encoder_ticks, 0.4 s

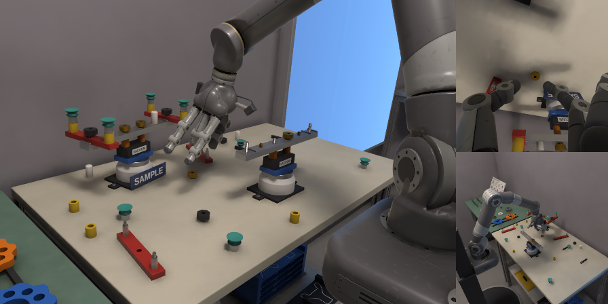R joints 37 22 41 109 -30 50 -106, 612 -11 100, 21 5 -98, -24 97 0, 42, tips 0 -34 175, 30 122 159, 0 31 178, -30 125 157. Torso joints 680. Base. Camera -74 634 428, 64 -68 -34, -71 -70 6
2472,2301,2516,3287,1706,2616,847,42,0,-34,175,30,122,159,0,31,178,-30,125,157,680,0,0,2048

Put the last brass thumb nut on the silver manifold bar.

2470,2359,2528,3276,1689,2565,780,42,0,-34,175,30,124,157,0,31,178,-30,125,157,680,0,0,2048
